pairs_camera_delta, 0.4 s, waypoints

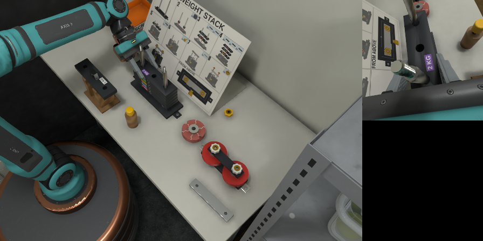R -114 -173 1143, 49 82 31, -74 57 -34, 52. Camera 1001, 0 -52 -85

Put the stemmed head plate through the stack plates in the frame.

position x=+0 y=-1 z=+0 rotation rx=-0.5 ry=+0.4 rz=-0.2 grip=+20
